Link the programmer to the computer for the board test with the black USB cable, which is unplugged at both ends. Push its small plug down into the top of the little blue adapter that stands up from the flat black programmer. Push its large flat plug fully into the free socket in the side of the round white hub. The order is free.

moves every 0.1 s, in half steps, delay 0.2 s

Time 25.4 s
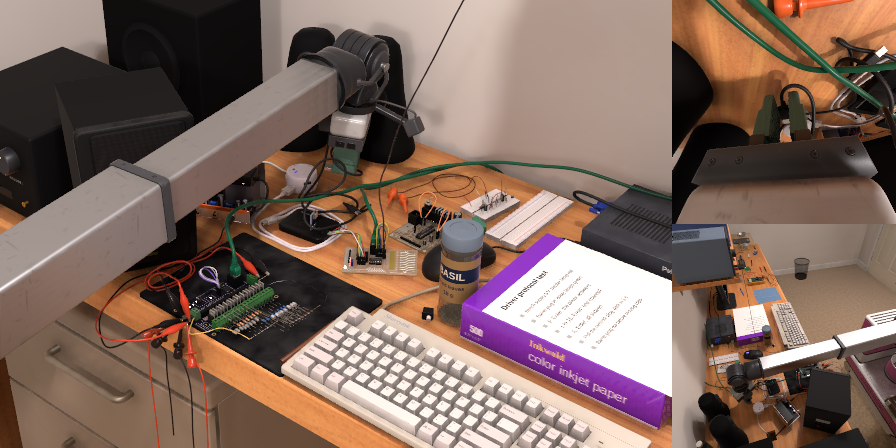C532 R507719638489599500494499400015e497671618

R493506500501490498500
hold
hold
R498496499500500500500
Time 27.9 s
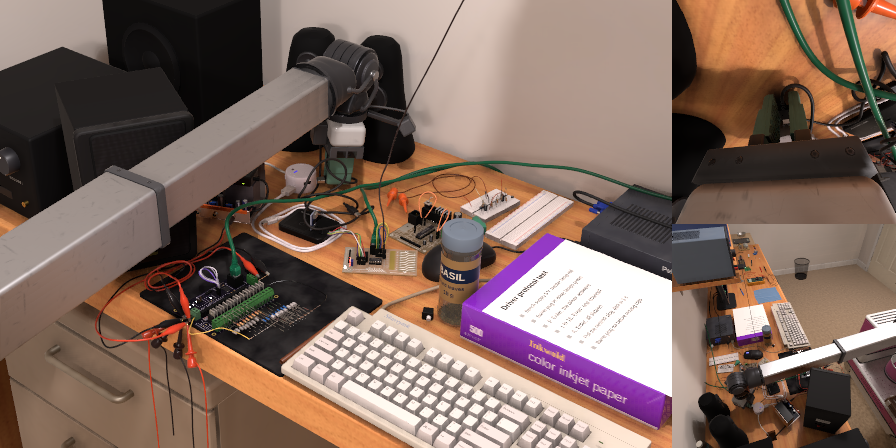C532 R504724639491600497516498401015e493677621

R497496501
R496496502
R494496501
hold
R494496498
R491496499
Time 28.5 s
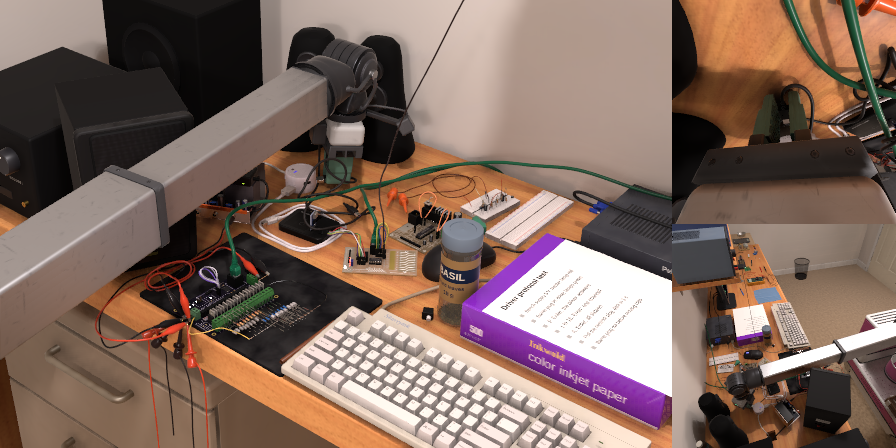C532 R504724640491600497516498401015e493677621

R491496499
R493496500
hold
hold
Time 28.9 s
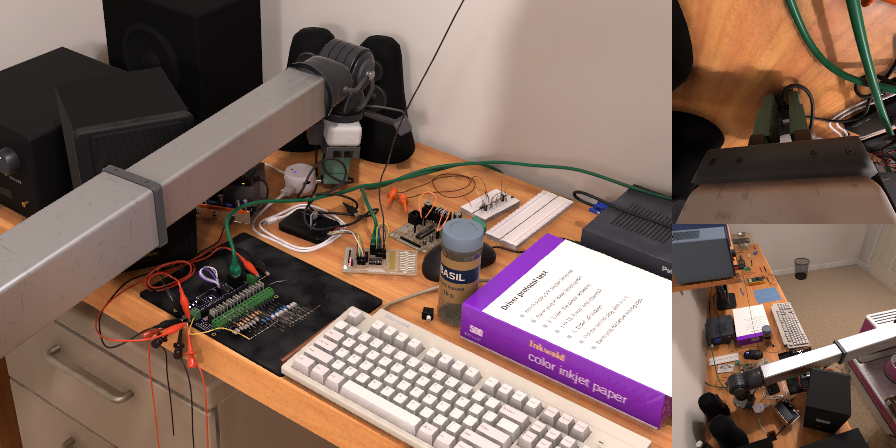C532 R503724639491600497516498401015e492677621

R498496499
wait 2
R497496498
R494496498
R492496497
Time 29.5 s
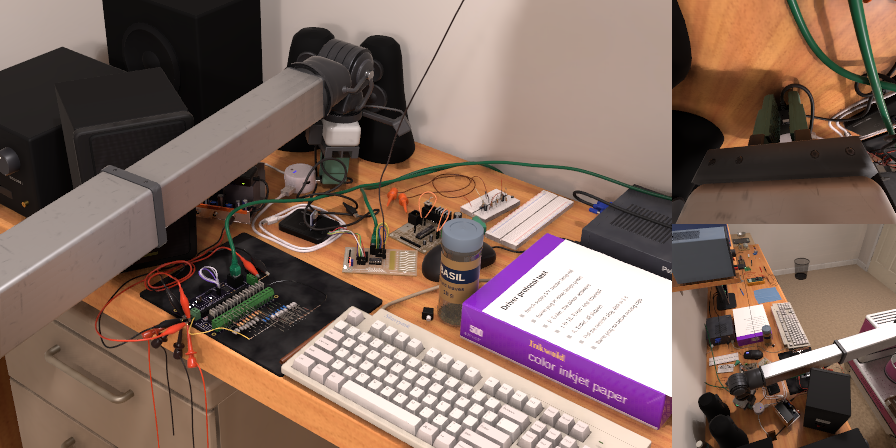C532 R502724639491600497516498401015e492677620

R489496498
R489496498
R491496499
R493496500
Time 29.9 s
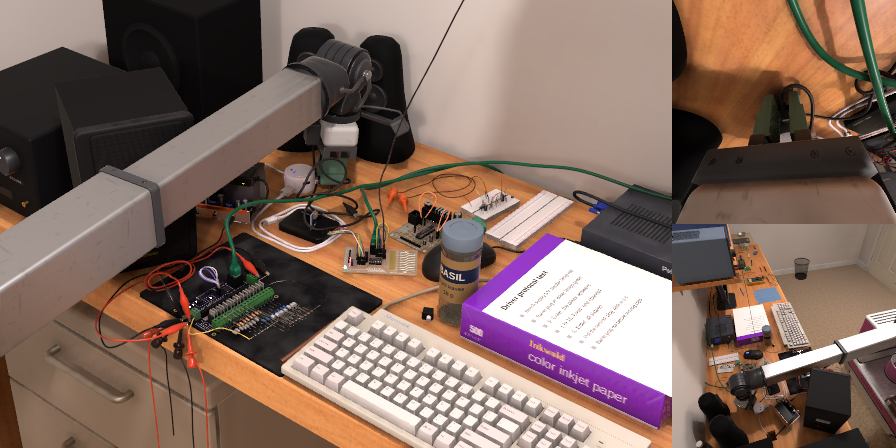C532 R501724639491600497516498401015e490677620

R494496498
hold
hold
R497496501
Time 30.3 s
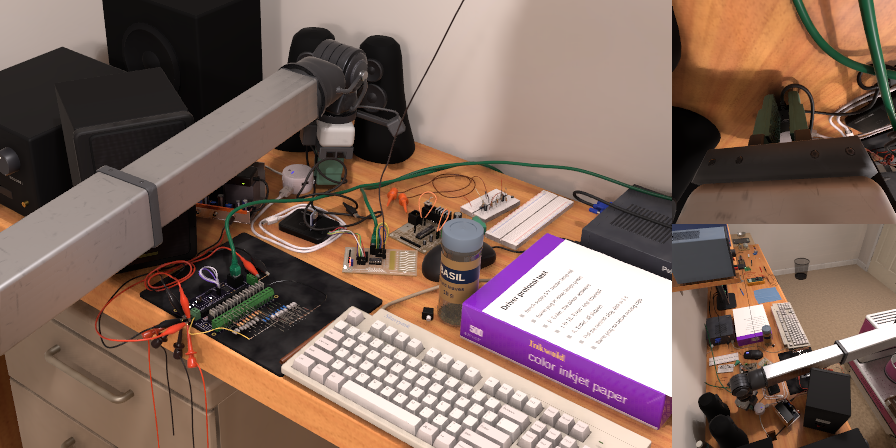C532 R500724639491600497516498401015e489677620

hold
hold
R501496498
R503496499
R504496501
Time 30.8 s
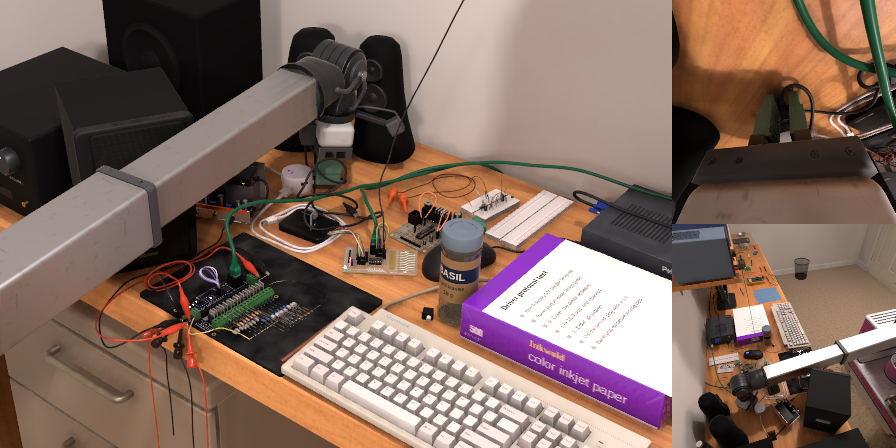C532 R500724639491600497516498401015e489677620

R504496501
hold
hold
hold
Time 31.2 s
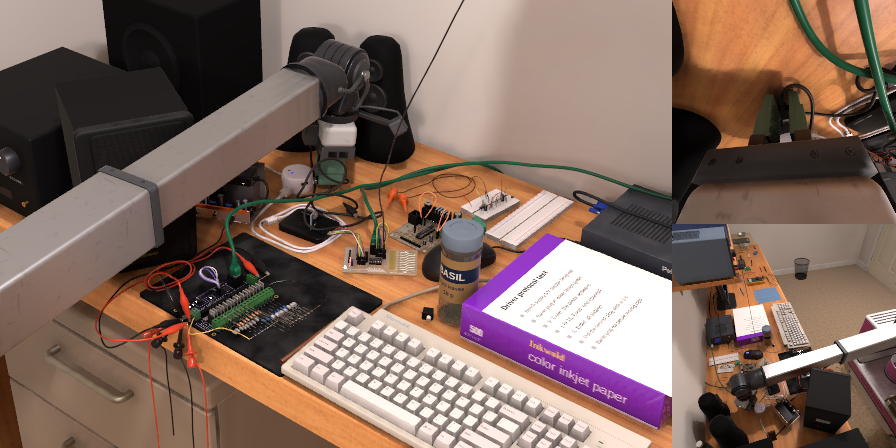C532 R501724639491600497516498401015e490677620

R497496501500496500500
R496496502500494500500
R494496501500494500500
R493496500500494500500
R491496499
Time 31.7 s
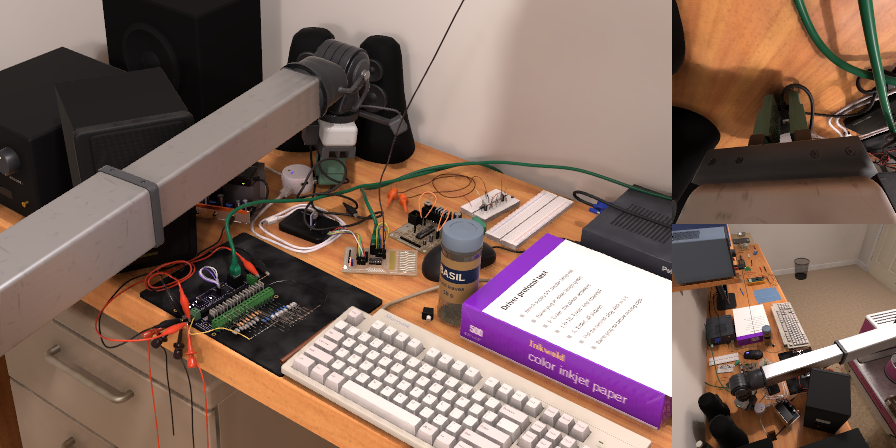C532 R501724639491600496519498402015e490677620

R491496499
R491496499
R492496497
hold
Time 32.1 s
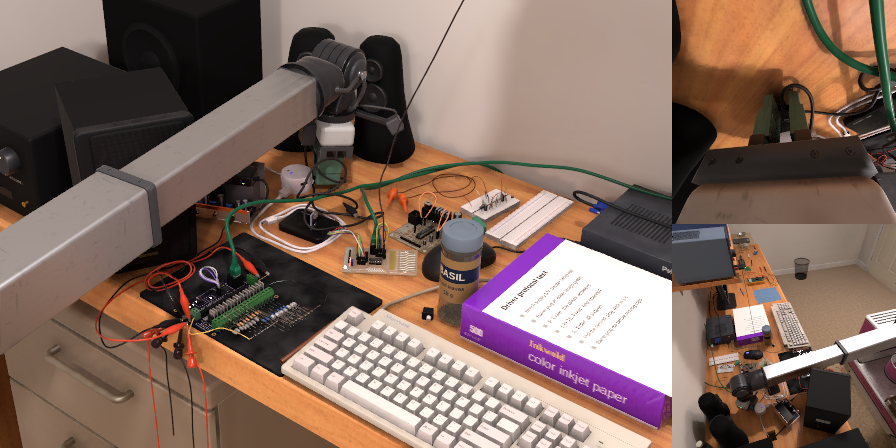C532 R499724639491600496521498402015e489677620

hold
hold
R500496500
R502496501
R502496501
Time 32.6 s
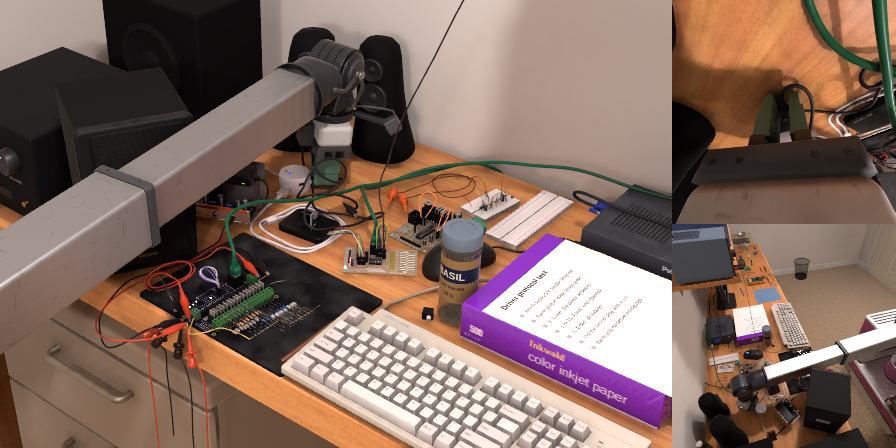C532 R499724639491600496521498402015e488677620

R502496501
hold
hold
hold
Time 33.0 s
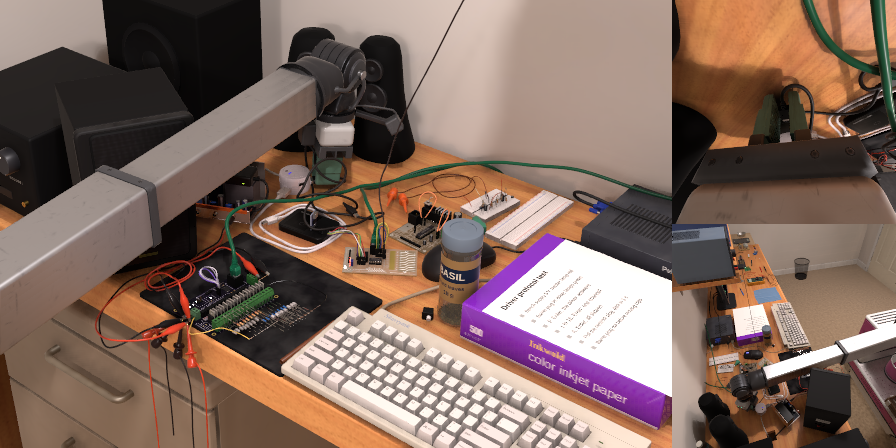C532 R499724639491600496521498402015e489677620

R498496499501500498510
R498496499501500498504
hold
hold
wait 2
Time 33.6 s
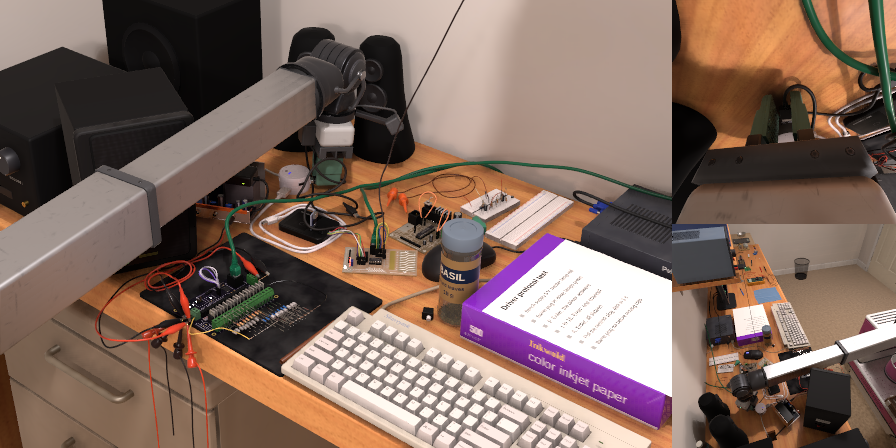C532 R499724639491600497521499402019e489677620

R498492499502500501500
R498488499
R498484499504500501500
R498482499
R498482496
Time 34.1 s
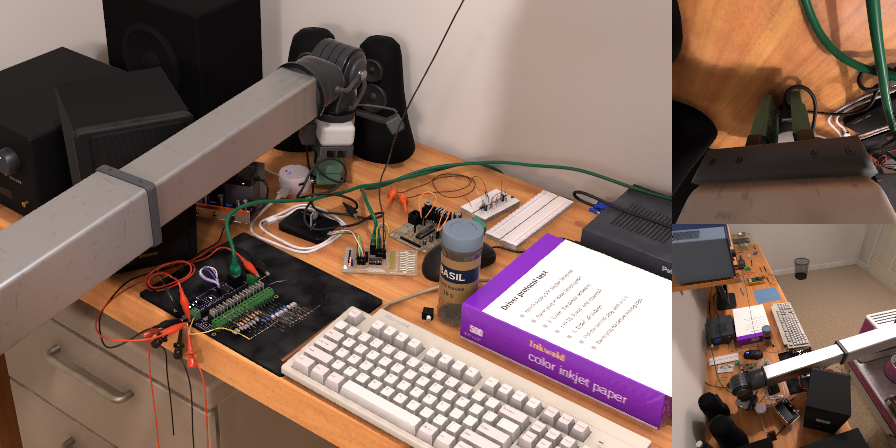C532 R500723639491600497521499402019e489675619

R497484498
R497488498
hold
hold
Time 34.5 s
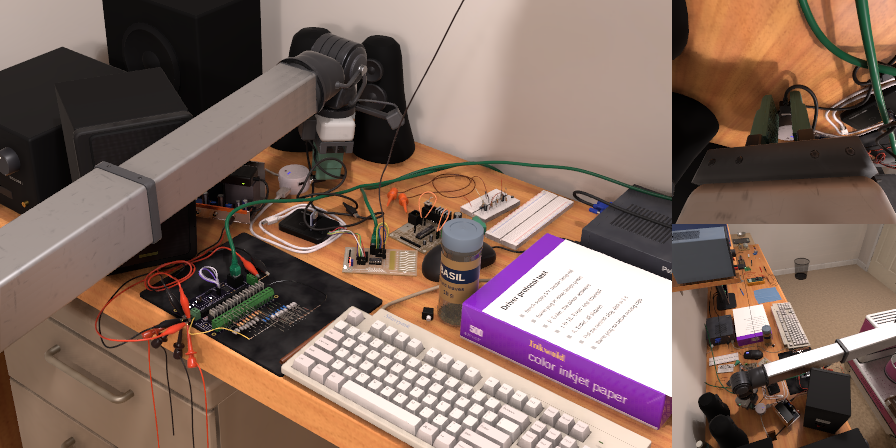C532 R499721639491600499521501402019e489673619

hold
R498496496500506500500
R497496493497512501500
R496496492497516501500
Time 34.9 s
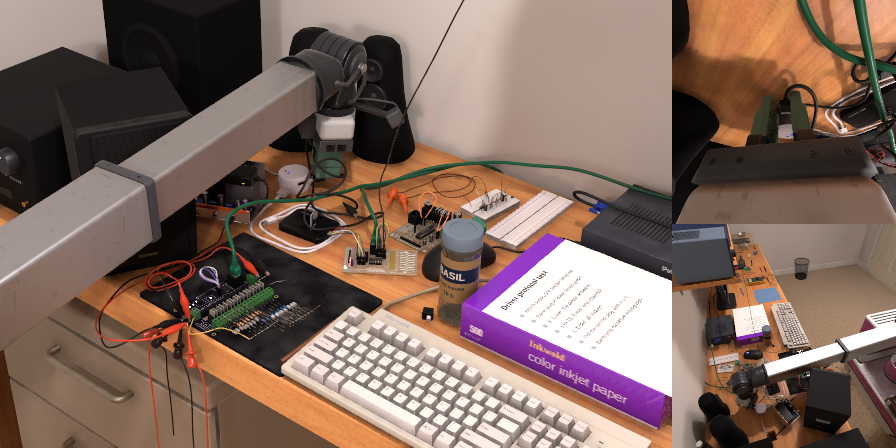C532 R499721639491600499521501402019e489673618

R495496494497516501500
R492496494
R491498499
R492500502
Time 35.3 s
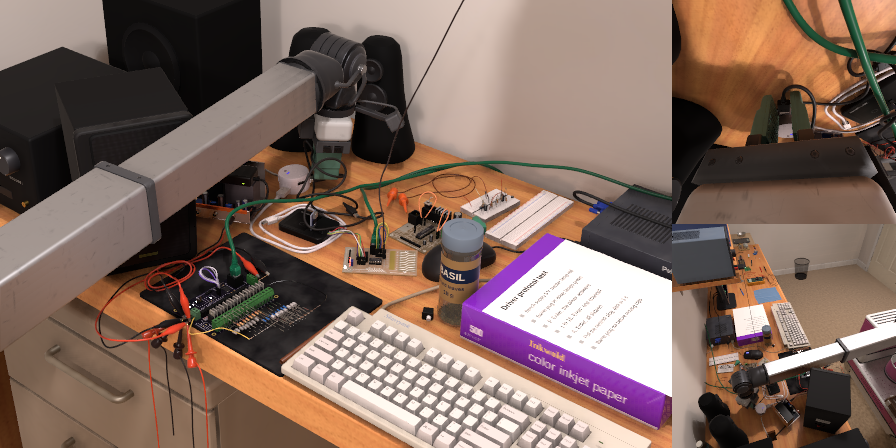C532 R499721637490599498510499401019e489673618

R497502505
R498506503
R499508502
R497512501
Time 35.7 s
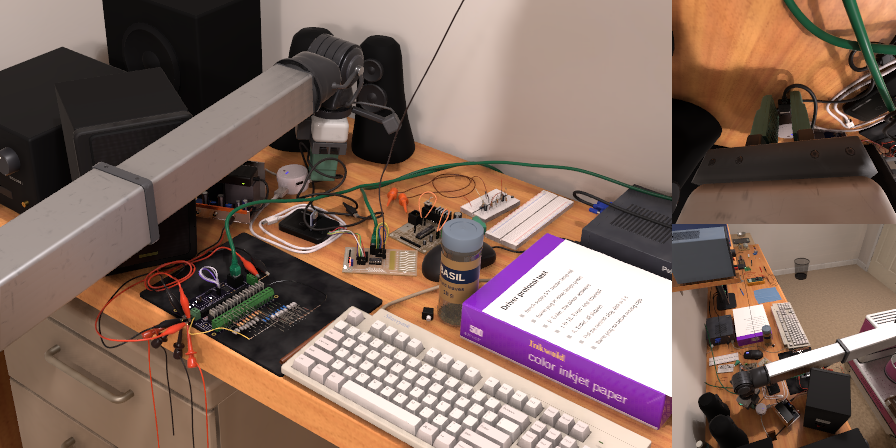C532 R498722638490599498510499401019e488674618

R498512499
R500510500
R503506499
R504504501
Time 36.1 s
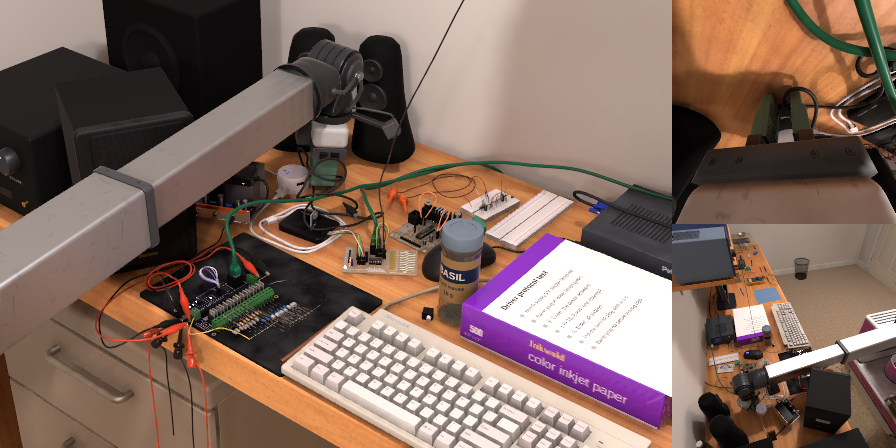C532 R498725638490599498510499401019e488677618

R504500501
R504498501
hold
hold
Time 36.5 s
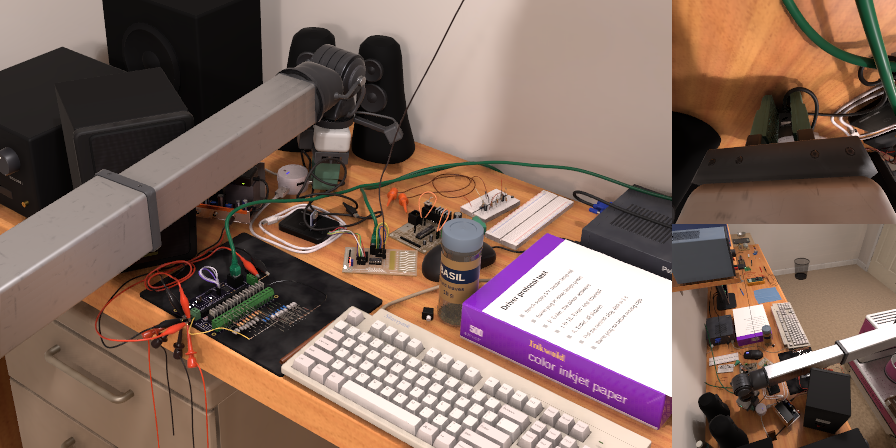C532 R499726638490599498510499401019e489678618

hold
R497494501498500499491
R497494501498500499491
R498496499500500500491
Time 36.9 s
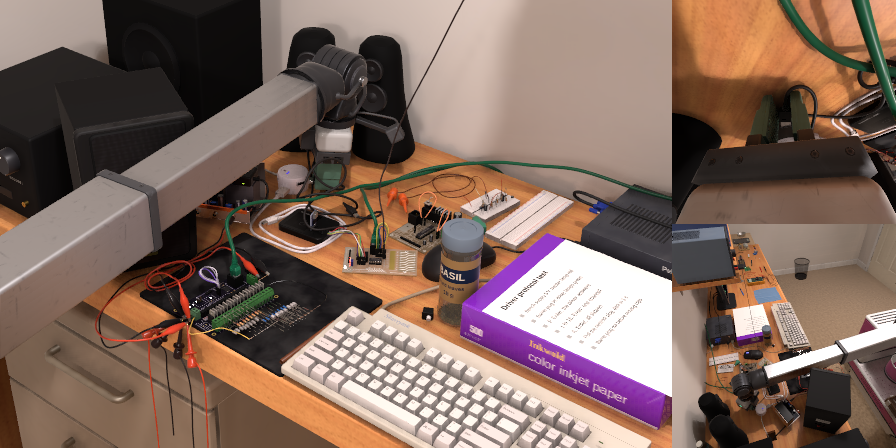C532 R499726638490599498510499401019e489678619

R498496499500500500484
R498496499
hold
hold
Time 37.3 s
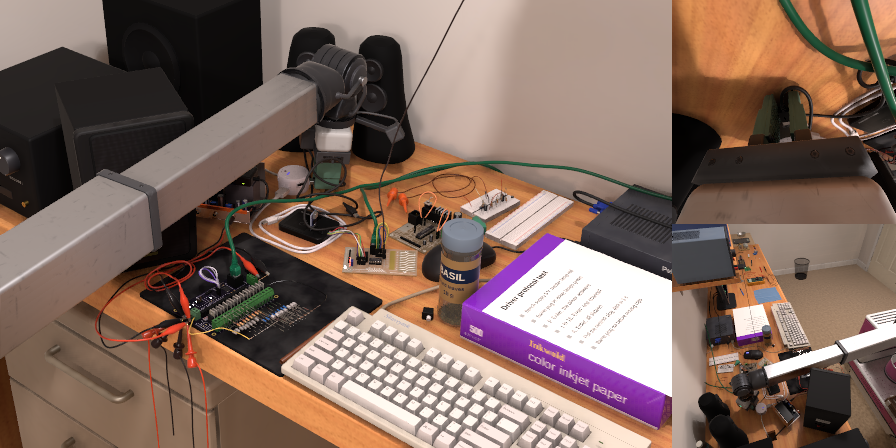C532 R499726638490599497510498401015e489678619

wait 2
R497496498504498498500
R496494495505496496500
R495494489
R493496488501494498500
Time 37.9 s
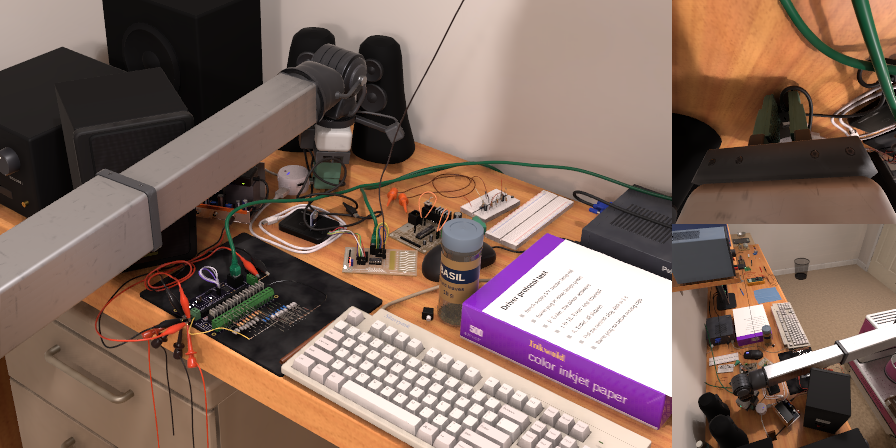C532 R499726638491600499511500401015e488678618

R496496488501492498500
R498496489
R501496488500496500500
R498496492
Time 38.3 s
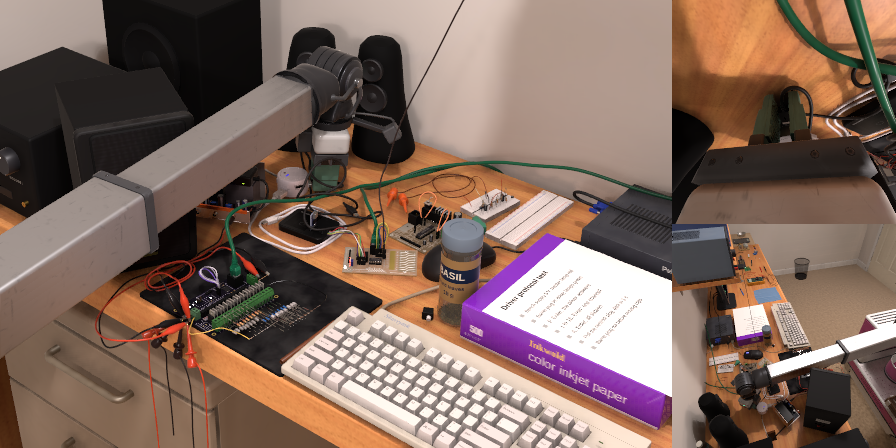C532 R499726636492600500515501401015e487678615

R499496494500498500500
hold
hold
hold
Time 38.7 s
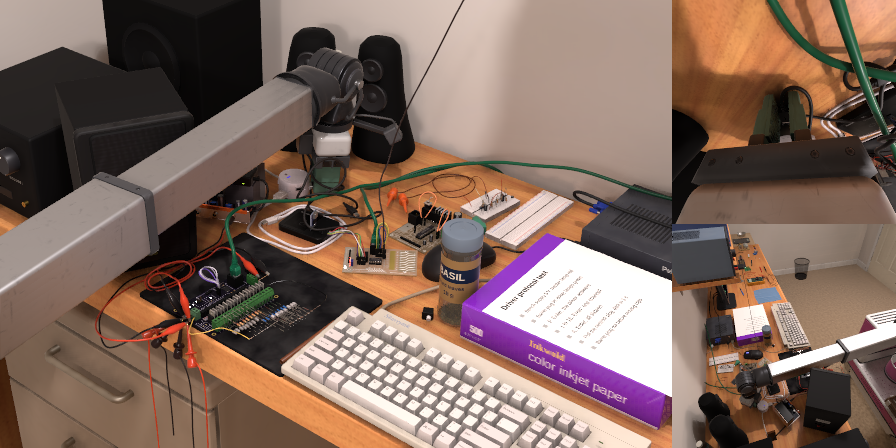C532 R499726634492600499516501401015e488678614

R494496498
R492498497
R489498495
R489498495
R488498497
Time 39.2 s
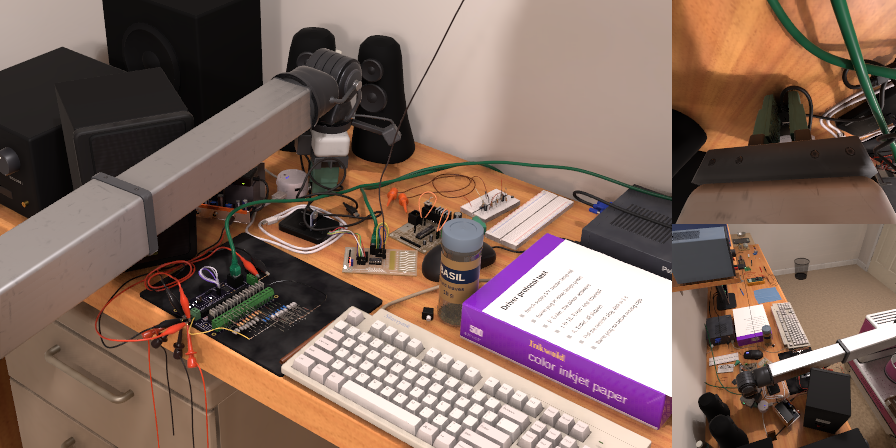C532 R498726634492600499516501401015e487678614

hold
R494496498
hold
hold
